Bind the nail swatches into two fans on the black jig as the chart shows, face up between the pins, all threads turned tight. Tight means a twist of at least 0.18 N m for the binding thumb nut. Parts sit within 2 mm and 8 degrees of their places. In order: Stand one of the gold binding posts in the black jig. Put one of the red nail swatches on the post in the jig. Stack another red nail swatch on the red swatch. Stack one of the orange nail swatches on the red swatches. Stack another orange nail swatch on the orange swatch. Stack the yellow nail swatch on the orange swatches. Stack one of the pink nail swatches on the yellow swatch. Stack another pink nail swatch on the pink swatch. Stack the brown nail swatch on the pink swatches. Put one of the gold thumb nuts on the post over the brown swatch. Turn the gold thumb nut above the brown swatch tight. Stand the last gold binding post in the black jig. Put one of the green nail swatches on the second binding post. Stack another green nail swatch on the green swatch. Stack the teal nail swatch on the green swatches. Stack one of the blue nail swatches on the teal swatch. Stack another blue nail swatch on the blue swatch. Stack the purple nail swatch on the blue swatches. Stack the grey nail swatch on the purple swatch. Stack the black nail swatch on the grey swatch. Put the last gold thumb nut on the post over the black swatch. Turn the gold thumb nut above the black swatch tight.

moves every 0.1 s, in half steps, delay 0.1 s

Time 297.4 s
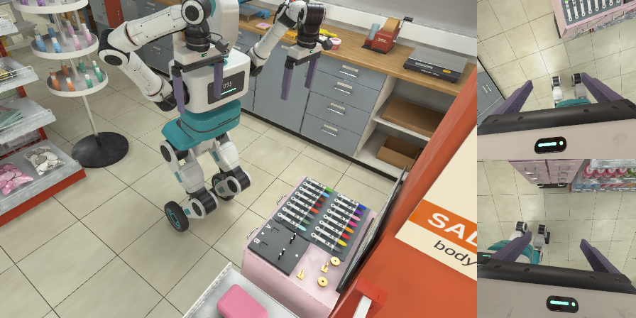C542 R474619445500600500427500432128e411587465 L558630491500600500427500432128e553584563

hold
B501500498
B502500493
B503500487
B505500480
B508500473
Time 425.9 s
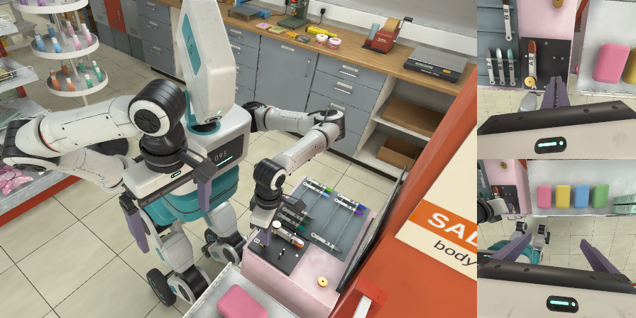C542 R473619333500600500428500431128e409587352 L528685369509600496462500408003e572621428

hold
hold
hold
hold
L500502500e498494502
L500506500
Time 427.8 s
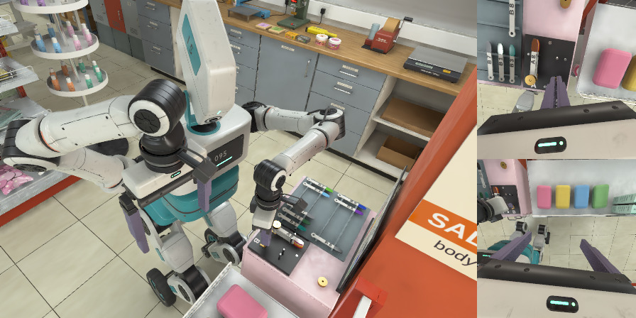C542 R473619333500600500428500431128e409587352 L528687369509600497466500406003e572621428

L500506500
hold
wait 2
L500500500500500500517
hold
hold
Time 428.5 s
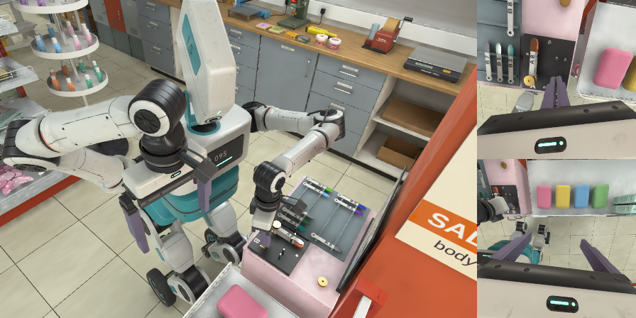C542 R473619333500600500428500431128e409587352 L528688369509600496465500406003e572622428

hold
hold
hold
L500494500
L500486500
L500478500
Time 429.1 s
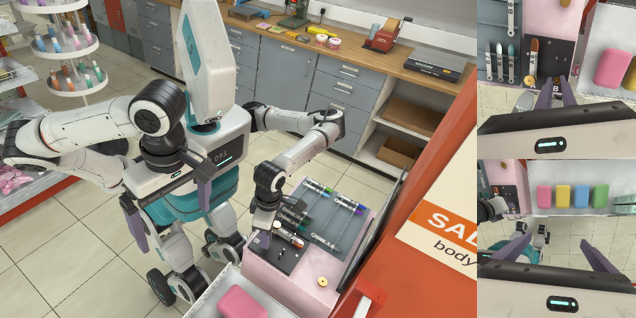C542 R473619333500600500428500431128e409587352 L528687369509600497466500406020e572621428

L500472500
L507470508500504500500
L520472525502510502500
L537482544504514504500
L554496560504516504500
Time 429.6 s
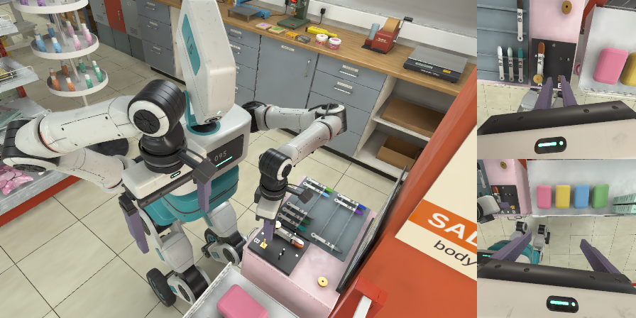C542 R473619333500600500428500431128e409587352 L531679373507600497461500408020e573619431

L562506568504518506500
L562508570504518506500e551520581
L560510570504516504500e543518583
L558512568504516504500
L549520555504514504500
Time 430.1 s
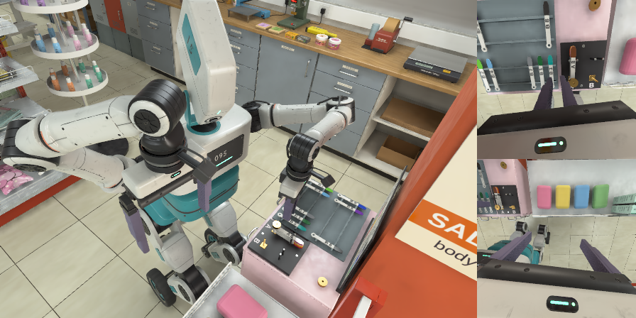C542 R473619333500600500428500431128e409587352 L548681392502600498446499416020e587624452

L530532534504512502500
L513532517504508500500
L504524506
L502514500
hold
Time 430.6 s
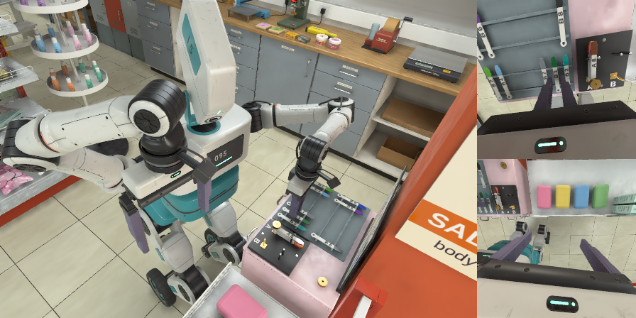C542 R473619333500600500428500431128e409587352 L554688398500600500440500420020e592630462

hold
hold
L500508500
L500516500
L500516500
L500508500
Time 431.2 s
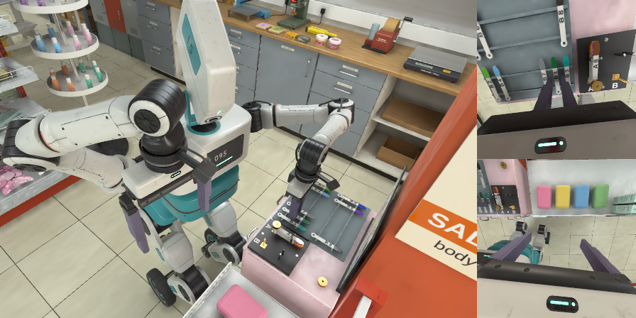C542 R473619333500600500428500431128e409587352 L554690398500600500440500420020e592632462

hold
L500500500
L500500500500500500480
hold
hold
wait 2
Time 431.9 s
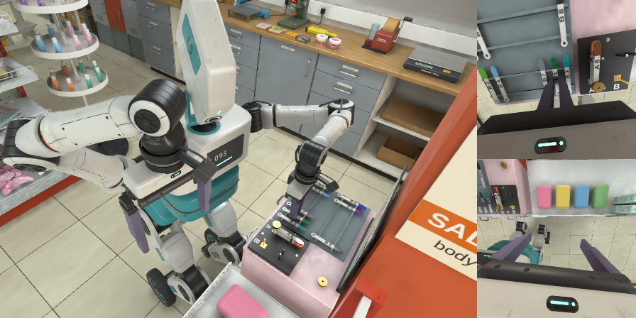C542 R473619333500600500428500431128e409587352 L554691398500600500440500420011e592632462

hold
L500492500
L500474500
L493458488
L482448469
L473454450e475466446
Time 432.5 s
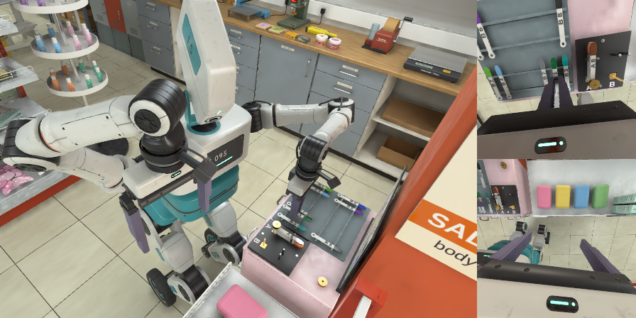C542 R473619334500600500428500431128e409587352 L553686397500600500440500420011e592630461

L462470433e468470432
L457486425e465482424
L455496421e461490423
L457500421e458494427
L459500423e456496433
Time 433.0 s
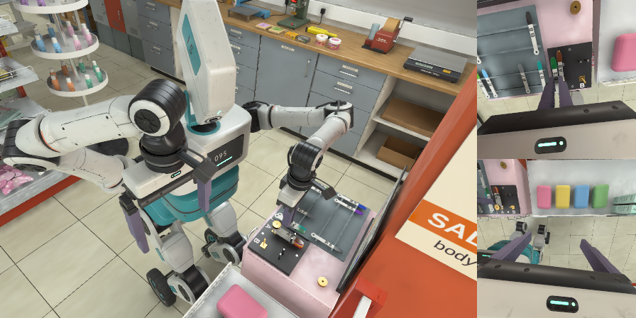C542 R473619333500600500428500431128e409587352 L543678379500600501440501420011e582623441

L464504436
L475512452
L486516471
L495514490
L498508498
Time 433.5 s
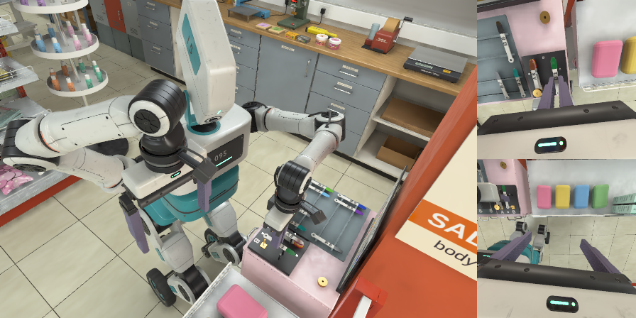C542 R473619333500600500428500431128e409587352 L534680364500600501440501420011e572624427

L500502500
hold
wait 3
L500506500
L500514500
L500522500
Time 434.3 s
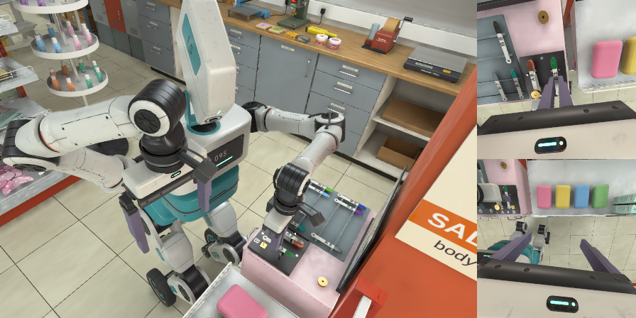C542 R473619333500600500428500431128e409587352 L534682364500600500440500420011e573625427

L500530500
L500534500
L500532500
L500522500
L500510500500500500510
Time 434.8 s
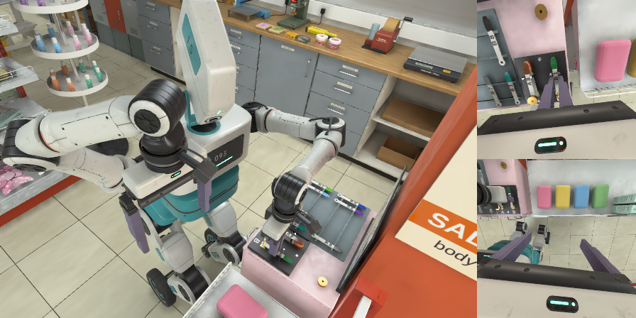C542 R473619333500600500428500431128e409587352 L534690364500600500440500420011e574628427

hold
hold
hold
L500498500
L500488500
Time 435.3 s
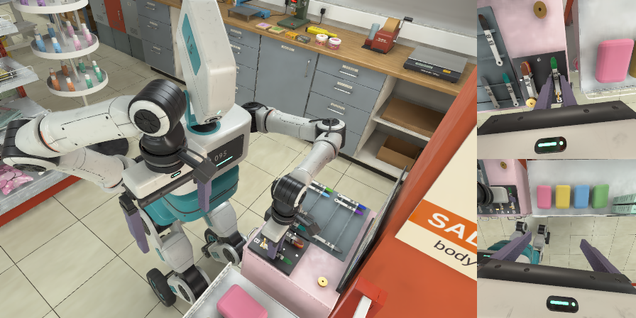C542 R473619333500600500428500431128e409587352 L534691364500600500440500420021e574629427

L500474500
L500460500
L502456504
L513462519
L526470538
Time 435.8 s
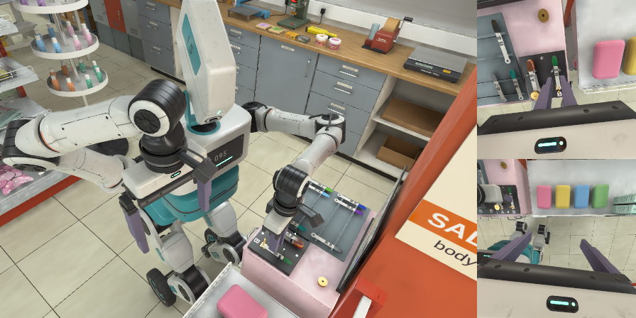C542 R473619333500600500428500431128e409587352 L535682364500600500440500420021e573625427

L540486561
L549498575e549498577
L553502581
L553502581
L555504582
